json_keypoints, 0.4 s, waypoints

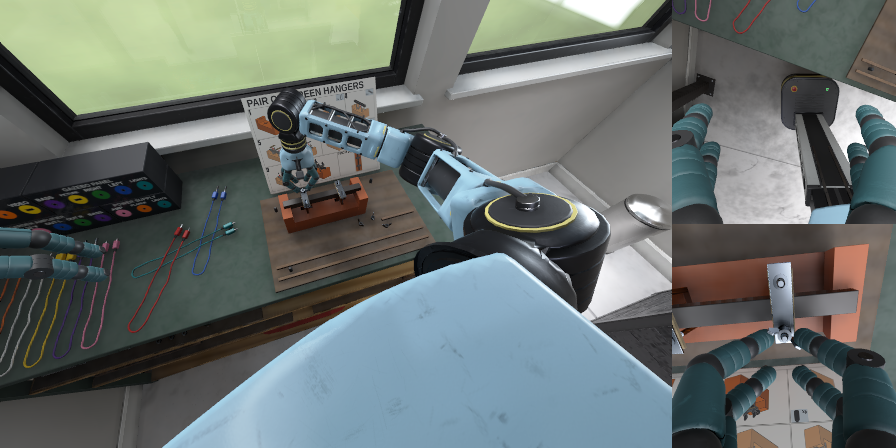R 526 -223 133, 0 0 -100, 40 92 0, 15, tips 18 -15 131, 19 16 131, -19 15 131, -19 -15 131. L 361 199 379, 0 0 -100, 0 -100 0, 112, tips 19 66 131, 19 -66 131, -19 -66 131, -19 66 131. Base. Head -36 58. Camera 109 -40 629, 42 -31 -85, -59 -81 0
{"right": {"points": [525.9, -222.6, 252.5, 518.9, -238.5, 132.5, 532.6, -206.5, 132.5], "thumb": [17.9, -15.4, 131.1], "index": [18.6, 15.7, 131.0], "middle": [-18.6, 15.0, 130.9], "ring": [-18.6, -14.9, 130.9]}, "left": {"points": [361.0, 199.3, 499.3, 360.7, 133.3, 379.4, 360.6, 265.0, 379.2], "thumb": [18.5, 66.1, 131.0], "index": [18.6, -66.1, 131.1], "middle": [-18.6, -66.1, 131.1], "ring": [-18.6, 66.1, 131.0]}, "base": [0.0, 0.0, 0.000], "head": [-0.632, 1.019]}

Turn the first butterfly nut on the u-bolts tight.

{"right": {"points": [508.1, -233.9, 251.8, 491.8, -233.6, 131.7, 524.7, -233.9, 131.8], "thumb": [18.9, -15.4, 131.1], "index": [18.6, 14.2, 130.9], "middle": [-18.6, 15.2, 130.7], "ring": [-18.6, -15.0, 130.9]}, "left": {"points": [360.8, 199.1, 499.3, 360.6, 133.3, 379.3, 360.5, 265.0, 379.3]}, "base": [0.1, 0.0, 0.000]}
